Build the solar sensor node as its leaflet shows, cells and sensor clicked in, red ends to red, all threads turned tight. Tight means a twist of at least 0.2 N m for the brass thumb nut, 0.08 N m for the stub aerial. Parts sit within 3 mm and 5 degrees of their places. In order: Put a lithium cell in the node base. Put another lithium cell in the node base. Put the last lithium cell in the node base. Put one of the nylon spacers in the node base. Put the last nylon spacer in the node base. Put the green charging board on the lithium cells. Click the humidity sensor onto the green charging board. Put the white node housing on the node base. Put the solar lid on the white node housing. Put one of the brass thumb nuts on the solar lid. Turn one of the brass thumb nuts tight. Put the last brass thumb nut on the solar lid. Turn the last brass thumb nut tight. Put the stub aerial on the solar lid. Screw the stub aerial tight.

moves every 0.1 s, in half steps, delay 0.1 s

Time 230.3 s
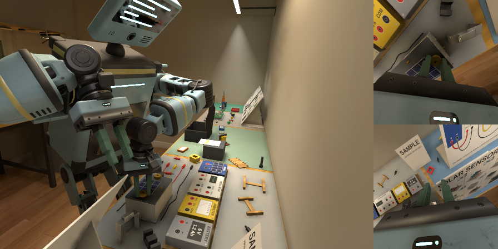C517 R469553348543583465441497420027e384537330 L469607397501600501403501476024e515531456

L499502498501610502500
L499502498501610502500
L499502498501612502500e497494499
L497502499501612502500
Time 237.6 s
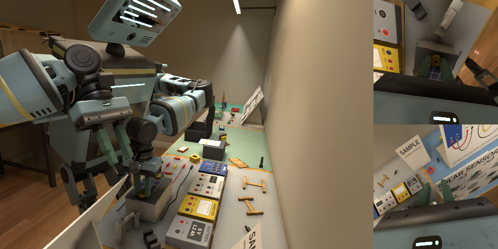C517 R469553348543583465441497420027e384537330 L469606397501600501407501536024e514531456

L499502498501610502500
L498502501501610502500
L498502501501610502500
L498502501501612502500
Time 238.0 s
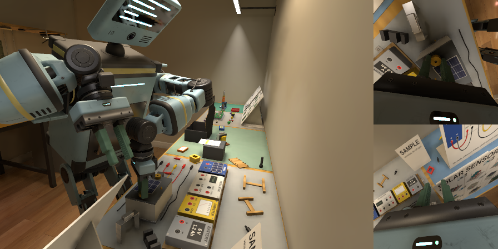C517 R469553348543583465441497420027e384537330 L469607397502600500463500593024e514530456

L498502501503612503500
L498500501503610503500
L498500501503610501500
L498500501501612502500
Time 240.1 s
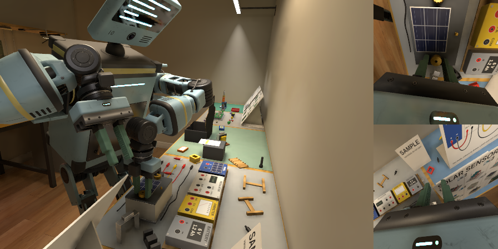C517 R469553348543583465441497420027e384537330 L469606397501600501591500458034e514530456

L499500498500392500500e500496500
L500500500500390500500
L502500499500390500500
L500500500500390500500
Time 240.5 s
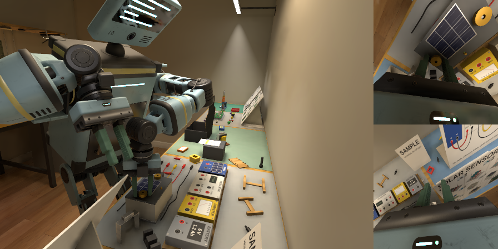C517 R469553348543583465441497420027e384537330 L469606397501600501591499543034e514530456

L500500500499390498500
L500500500501390497500
L500500500500390500500
L500500500500388500500
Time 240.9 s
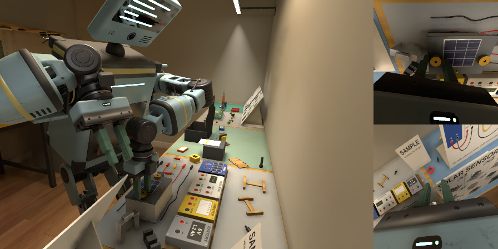C517 R469553348543583465441497420027e384537330 L469606397502600501540499592034e514530455

L500500500499388498500
L500500500499390498500e499494498
L500500500499390498500
L500500500500390500500
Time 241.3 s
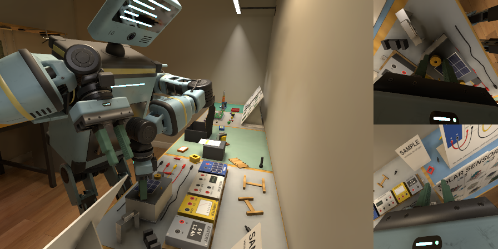C517 R469553348543583465441497420027e384537330 L469606397501600501460500592034e514530455

L500500500500390500500
L500500500499390498500
L500500500499390498500
L500500500499390498500
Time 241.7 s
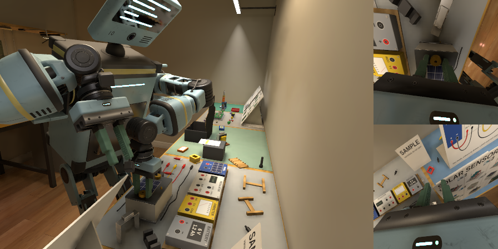C517 R469553348543583465441497420027e384537330 L469606397501600501406501533034e514530455

L500500500499390498500
L500500500500390500500
L500500500500390500500
L500500500499388498500
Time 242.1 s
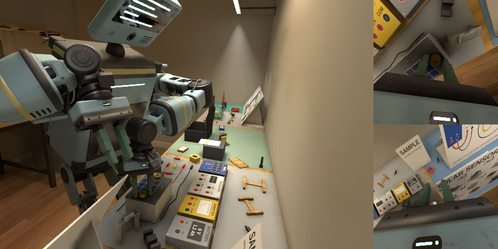C517 R469553348543583465441497420027e384537330 L469606397501600501411501454034e514531456

L500500500499388498500e497494499
L500500500500390500500
L500500500500390500500
L500502500500390500500
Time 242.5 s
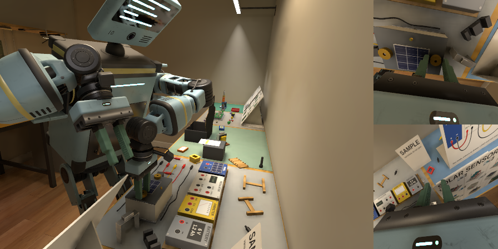C517 R469553348543583465441497420027e384537330 L469606397501600501474501403034e514530456

L500500500499390498500
L500500500501414497500
L500500500500458500500
L500500500
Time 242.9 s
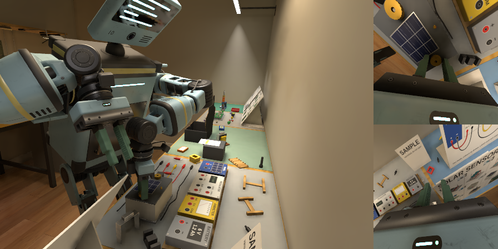C517 R469553348543583465441497420027e384537330 L469606397501600501548500412034e514531456

L501500502500500500500
L500500500502500499466
hold
L500502500
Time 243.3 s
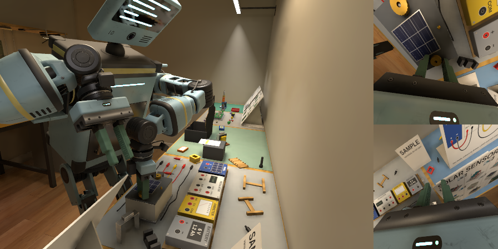C517 R469553348543583465441497420027e384537330 L469606397501600501552500415027e514531456

hold
L500504500
L500506500
L500508500500526500500
L500508500501570502500
L500508500501600502500
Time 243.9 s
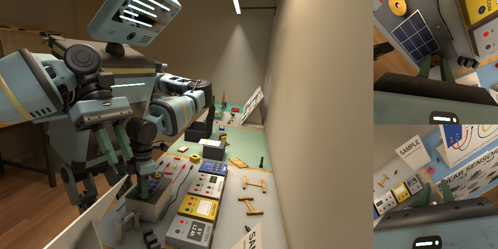C517 R469553348543583465441497420027e384537330 L469606397501600501546500411024e514531456

L500508500501612502500
L500508500501614502500
L500508500501614502500e500496500
L500508500501614502500
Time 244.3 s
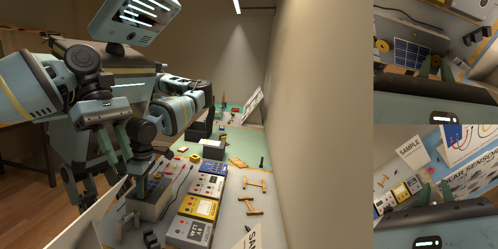C517 R469553348543583465441497420027e384537330 L469606397502600501470501405024e514531456

L500508500501614502500
L500508500501612502500
L500508500501612502500
L500508500501614502500
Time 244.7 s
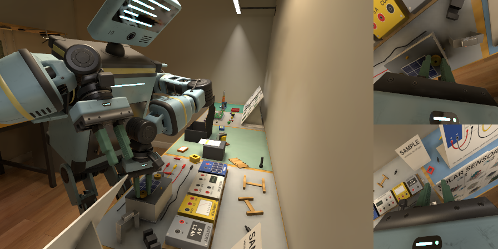C517 R469553348543583465441497420027e384537330 L469607397502600501409502458024e514530456

L500508500501614502500
L500508500501614502500
L500508500501614502500
L500508500503614501500
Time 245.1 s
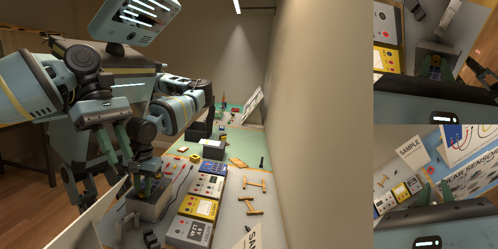C517 R469553348543583465441497420027e384537330 L469607397502600500408501539024e514531456

L500508500503614501500e497498497
L500506500501614502500e499496498
L500506500501614502500
L500506500501616502500
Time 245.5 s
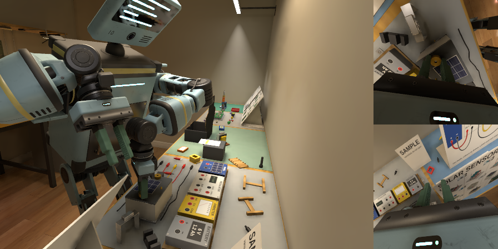C517 R469553348543583465441497420027e384537330 L469607397501600500466500594024e514530455

L500506500501616502500
L500504500500616500500
L500504500500616500500
L500504500503616501500
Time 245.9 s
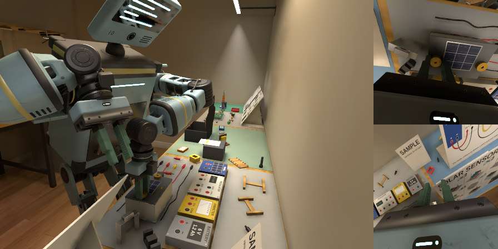C517 R469553348543583465441497420027e384537330 L469607397501600500547499588026e514530456

L500502500503614501500
L500502500500616500500
L500502500500614500500e500494500
L500502500501590502500
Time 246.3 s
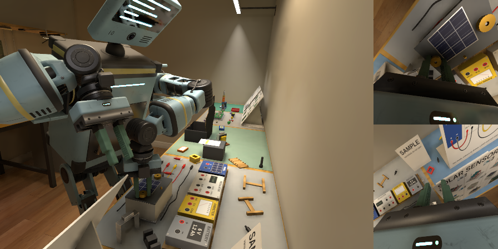C517 R469553348543583465441497420027e384537330 L469607397501600501597499524026e514531455

L500500500501546502500
hold
L500500500
hold
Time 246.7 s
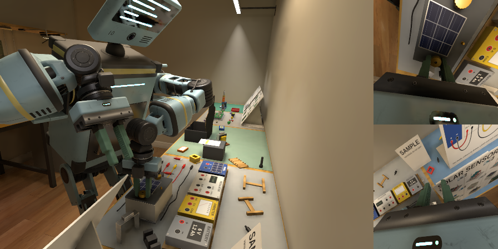C517 R469553348543583465441497420027e384537330 L469607397501600501599499484024e514530455

L500502500
hold
L500504500500516500500
L500504500500544500500
L500504500500550500500
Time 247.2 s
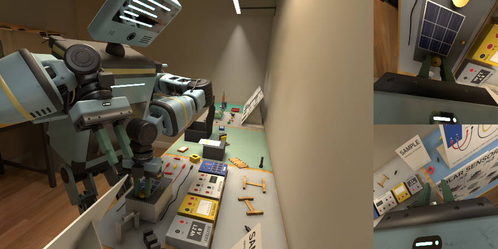C517 R469553348543583465441497420027e384537330 L469607397501600501596499471025e514530455

L500504500500530500500
hold
hold
L500502500500502500510
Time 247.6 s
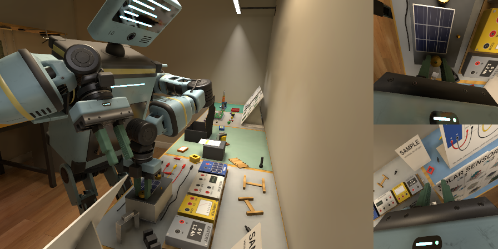C517 R469553348543583465441497420027e384537330 L469608397501600501591499460025e514530455

L500502500500502500506
L500502500
hold
hold
hold
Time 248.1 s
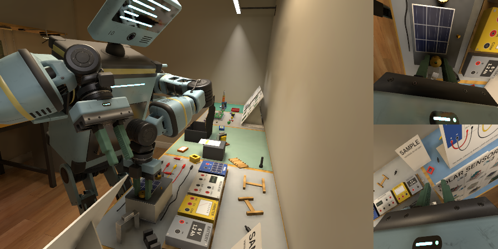C517 R469553348543583465441497420027e384537330 L469608397501600501591499459031e514531455

hold
L500480500
L501460502500498500497
L509456507499488498500
L519466514499478496500
L526480518500470496500
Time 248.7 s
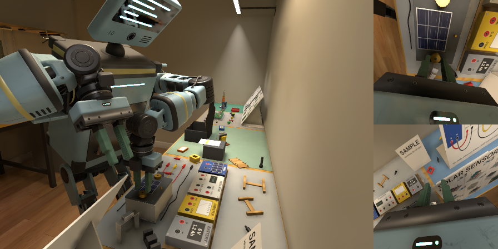C517 R469553348543583465441497420027e384537330 L470601398502600500593499462028e515527456

L530494521500466496500
L530502522498464494500
L530502522498462494500
L530502522499462496500
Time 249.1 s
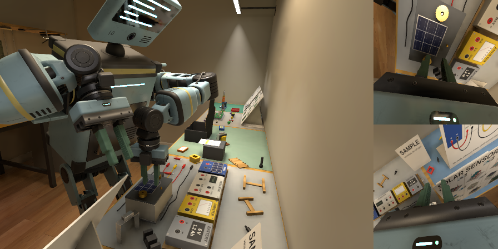C517 R469553348543583465441497420027e384537330 L476599402505600500599495486028e520524461

L530500522499464496500e516486519
L530500522500464494500
L530500522500464494500
L530502522499464496500
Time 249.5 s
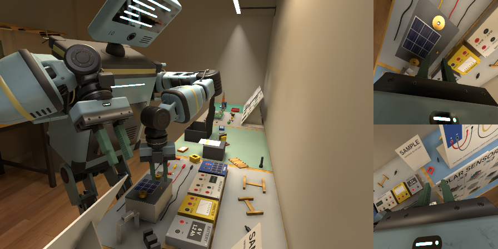C517 R469553348543583465441497420027e384537330 L483599407509600501599491514028e523521465

L530502522499462496500
L530500522500462494500
L530500522500464494500
L530500522498464494500
